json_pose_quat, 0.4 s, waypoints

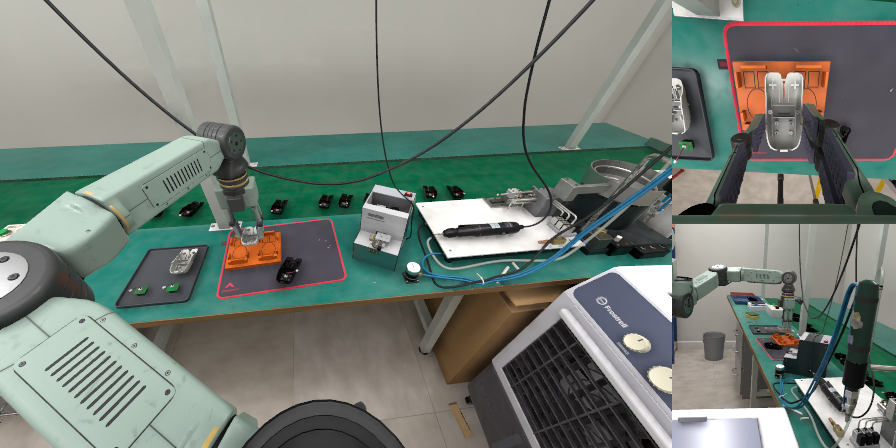R 749 163 57, 0 0 -100, 6 -100 0, 43. Base. Camera 240 -10 507, 75 -9 -66, -12 -99 0
{"arm": {"position": [0.749, 0.163, 0.057], "rotation": [0.002, -1.000, -0.028, 0.000], "gripper": 0.043}, "base": [0.000, 0.000, 0.000]}

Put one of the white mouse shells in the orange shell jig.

{"arm": {"position": [0.752, 0.128, 0.045], "rotation": [0.000, -1.000, -0.031, 0.001], "gripper": 0.038}}
